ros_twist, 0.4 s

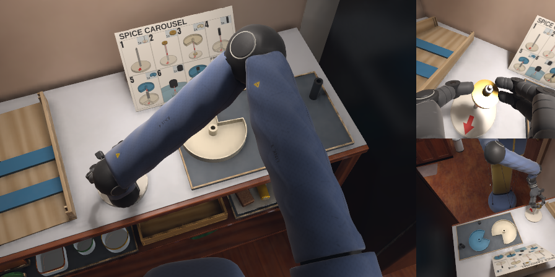R 735 196 181, 76 22 -62, 42 -89 20, 41, tips 0 -33 159, 15 26 158, -15 35 161. Base. Camera 74 -7 1339, 50 -7 -86, -15 -99 0

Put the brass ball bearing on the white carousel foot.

twist: {linear: {x: 0.000, y: 0.002, z: -0.144}, angular: {x: 0.00, y: 0.00, z: 0.00}}
gripper: {position: 0.027}
thumb: {thumb_x: 0.000, thumb_y: 0.000, thumb_z: 0.000}
index: {index_x: 0.000, index_y: 0.000, index_z: 0.000}
middle: {middle_x: 0.000, middle_y: 0.000, middle_z: 0.000}
cmd_vel: {linear: {x: 0.000, y: 0.000}, angular: {z: 0.000}}
